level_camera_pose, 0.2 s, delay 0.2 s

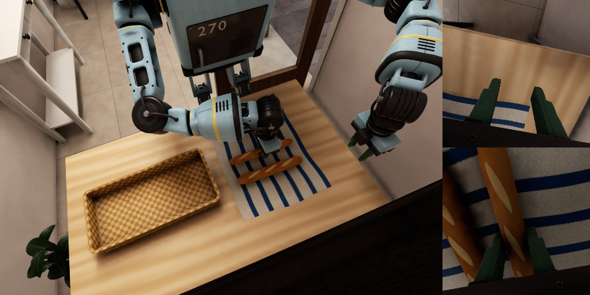R 90 705 374, 1 100 0, -33 0 94, 28. L 361 637 330, 0 100 -1, 33 -1 -94, 41. Base. Camera 736, -6 87 49, 100 7 0
R523676344501600500467500594028 L590659332500600499533499406041 B500500500

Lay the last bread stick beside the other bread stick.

R522680344501600500467500594026
